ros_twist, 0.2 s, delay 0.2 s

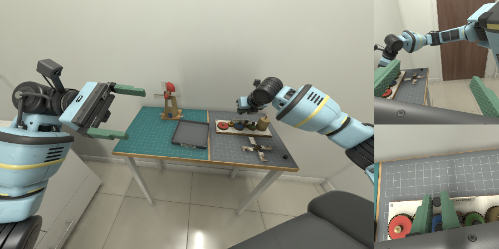R 634 -448 91, 55 -15 -82, -27 -96 0, 14. L 473 27 297, -40 -91 -7, -86 40 -32, 110. Head -17 41. Camera 212 -25 462, 72 -22 -66, -29 -96 0

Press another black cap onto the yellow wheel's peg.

right_twist: {linear: {x: -0.013, y: 0.059, z: -0.040}, angular: {x: -0.01, y: -0.01, z: 0.03}}
right_gripper: {position: 0.000}
left_twist: {linear: {x: 0.000, y: 0.000, z: 0.000}, angular: {x: 0.00, y: 0.00, z: 0.00}}
left_gripper: {position: 0.110}
head: {pan: 0.00, tilt: 0.00}
